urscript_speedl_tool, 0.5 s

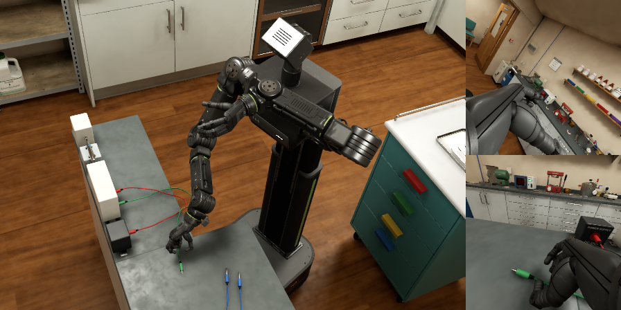R -73 1632 980, 12 83 -54, -98 0 -22, 18, tips 13 18 91, 14 60 91, 5 36 62, -8 33 55, -18 33 50. L -11 1004 1037, -98 18 7, 7 -1 100, 81, tips 13 10 103, 18 -89 104, 3 -90 105, -11 -90 102, -24 -88 86. Base. Camera 1670, 5 74 67, 100 -7 0

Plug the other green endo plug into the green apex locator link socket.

speedl(in_tool([0.011, 0.004, 0.049, 0.00, 0.01, -0.02]), a=5) # right
rq_move(220) # right
set_thumb([0.002, 0.010, 0.000]) # right
set_index([0.002, -0.010, 0.000]) # right
set_middle([0.000, 0.000, 0.000]) # right
set_ring([0.000, 0.000, 0.000]) # right
set_little([0.000, 0.000, 0.000]) # right
speedl(in_tool([0.000, 0.000, 0.000, 0.00, 0.00, 0.00]), a=5) # left
rq_move(0) # left
set_thumb([0.000, 0.000, 0.000]) # left
set_index([0.000, 0.000, 0.000]) # left
set_middle([0.000, 0.000, 0.000]) # left
set_ring([0.000, 0.000, 0.000]) # left
set_little([0.000, 0.000, 0.000]) # left
set_base([0.000, 0.000, 0.000])
